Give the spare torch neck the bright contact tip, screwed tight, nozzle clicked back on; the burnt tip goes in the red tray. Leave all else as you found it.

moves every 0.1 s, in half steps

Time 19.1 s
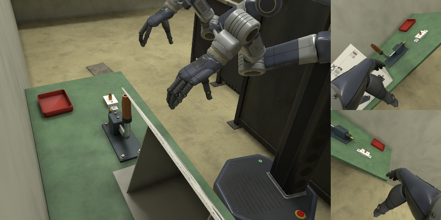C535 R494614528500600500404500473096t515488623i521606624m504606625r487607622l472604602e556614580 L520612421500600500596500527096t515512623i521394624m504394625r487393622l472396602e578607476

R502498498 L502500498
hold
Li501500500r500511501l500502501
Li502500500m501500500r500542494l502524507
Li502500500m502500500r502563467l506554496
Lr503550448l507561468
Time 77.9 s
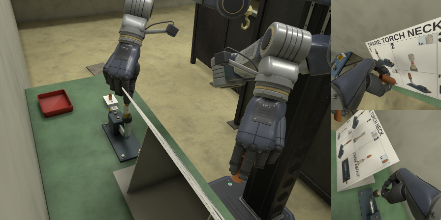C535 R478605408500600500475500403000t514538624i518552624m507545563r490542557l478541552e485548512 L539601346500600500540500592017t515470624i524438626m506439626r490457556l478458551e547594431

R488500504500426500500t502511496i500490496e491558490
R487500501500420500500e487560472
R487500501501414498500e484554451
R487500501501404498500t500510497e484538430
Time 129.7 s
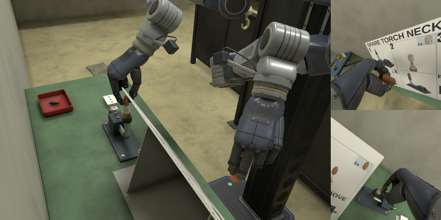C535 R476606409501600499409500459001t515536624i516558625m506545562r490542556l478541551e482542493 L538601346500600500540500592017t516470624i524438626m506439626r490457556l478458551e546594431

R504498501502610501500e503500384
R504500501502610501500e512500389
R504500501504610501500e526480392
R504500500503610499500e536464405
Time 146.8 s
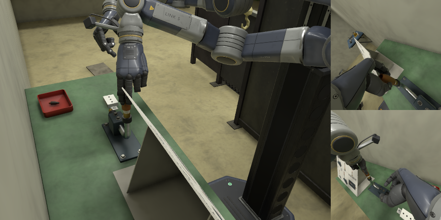C535 R465594457550570449428500430013t515527624i515567625m506543574r490540566l479539560e516574552 L476605408500600500491500600016t517469624i524438626m507439626r490457556l478458551e548580442

L504516500
L504514501i497518493
L502514501
L503514499
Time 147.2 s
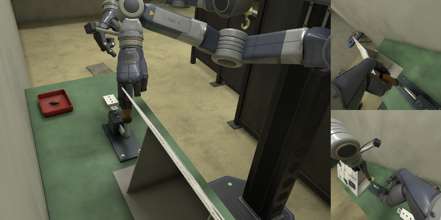C535 R465593457550570449428500430013t515527624i515567625m506543574r490540566l479539560e516574552 L477608408500600500490500600016t517469624i524438626m507439626r490457556l478458551e549582442

L503516499
L502516501
L502518501
L502520501
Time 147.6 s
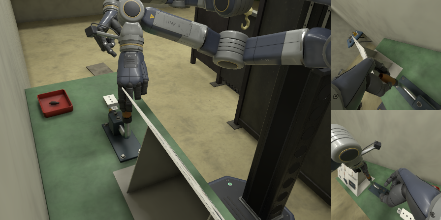C535 R466593457550570449428500430013t515527624i515567625m506543574r490540566l479539560e516574552 L477610408499600499490501600016t517469624i524438626m507439626r490457556l478458551e549583442

L502524501
L502524501
L502522501
hold
Lt502471488i497517494m498515493
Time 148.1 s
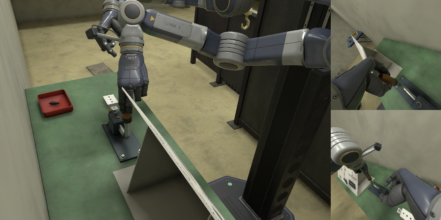C535 R466593457550570449428500430013t515527624i515567625m506543574r490540566l479539560e516574552 L477611408499600499490501600016t517469624i524438626m507439625r490457556l478458551e549584442

L502512501
L502504501
L504498501e500492504
L504494501
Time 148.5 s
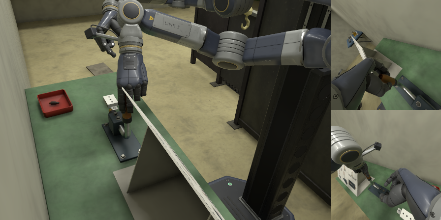C535 R465594457550570449428500430013t515527624i515567625m506543574r490540566l479539560e516574552 L476611408500600500490500600016t516469624i523438626m504440625r490457556l478458551e549584442

L504494500
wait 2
L504498500500500500500t501485495i499509497m501507497
L504500500t500501500i500501500m500501500
Lt500501500i500499500m500499500
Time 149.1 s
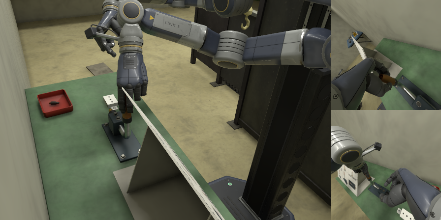C535 R465593457550570449428500430013t515527624i515567625m506543574r490540566l479539560e516574552 L476611408500600499491500600018t516471624i524437626m505439625r490457556l478458551e549583442

L504500501t500502500i499497500m499497500
Lt500503500i499496500m499496500
L504498500t500507500i500492500m500492500r500501502l500501501
L503482499t499506500i500492499m501492500r500500504l501502505
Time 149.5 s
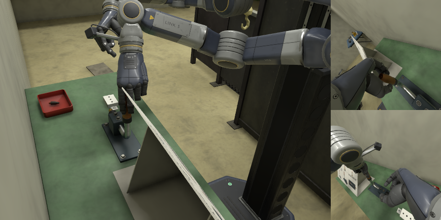C535 R465594457550570449428500430013t515527624i515567625m506543574r490540566l479539560e516574552 L477610409500600500491500600030t516476624i523430626m504432625r490457557l478459552e549583442

L503462499i500495499m502494499r500501504l500501503
L503438497i500499500m502498500r500503504l501501505
L507422498t500501501m501499500r500503504l501501504e488456504
L529420498r500501504e504452523
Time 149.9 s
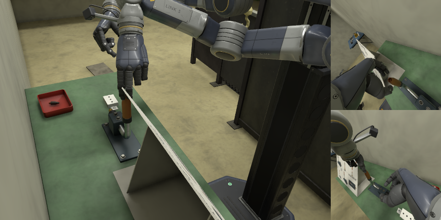C535 R465594457550570449428500430013t515527624i515567625m506543574r490540566l479539560e516574552 L477599409500600500491500600036t515478624i523427626m506428625r490460562l479460557e547577443

L552430498r500499503l500500502e527456542
L569448498r500500502l500500501e544462553
L578464497r500500502e555474553
L572476495e550482543
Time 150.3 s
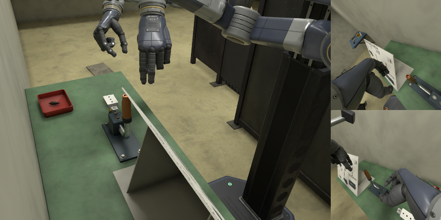C535 R465593457550570449428500430013t515527624i515567625m506543574r490540566l479539560e516573552 L492586409499600500491500600036t515479625i523428626m506428625r490460566l479461559e557569454

L560482495e543482533
L542488497e530484522
L529492498e520488514
L516496497e512488509
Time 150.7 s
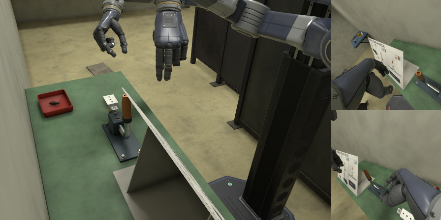C535 R465594457550570449428500430013t515527624i515567625m506543574r490540566l479539560e516573552 L500584408500600500491500600036t515479625i523428626m506428625r490460566l479461559e564566460

Le505494504
L504498500
hold
hold
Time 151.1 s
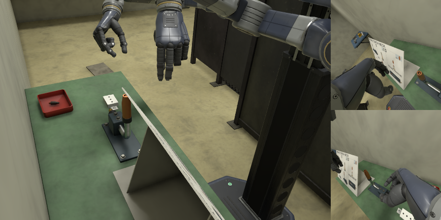C535 R465593457550570449428500430013t515527624i515567625m506543574r490540566l479539560e516574552 L500584408500600500491500600036t515479625i523428626m506428625r490460566l479461559e565565460

hold
hold
hold
hold
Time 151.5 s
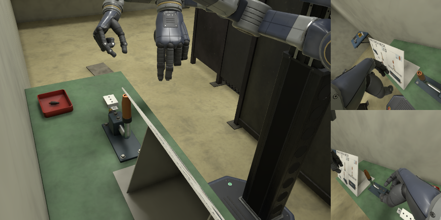C535 R465594457550570449428500430013t515527624i515567625m506543574r490540566l479539560e516574552 L500584408500600500491500600036t515479625i523428626m506428625r490460566l479461559e565565460

hold
hold
hold
hold
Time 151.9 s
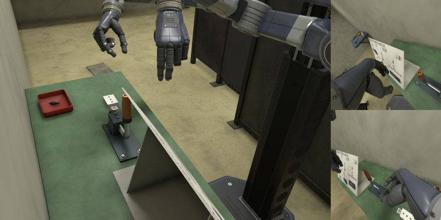C535 R465594457550570449428500430013t515527624i515567625m506543574r490540566l479539560e516574552 L500584408500600500491500600036t515479625i523428626m506428625r490460566l479461559e565565460

done
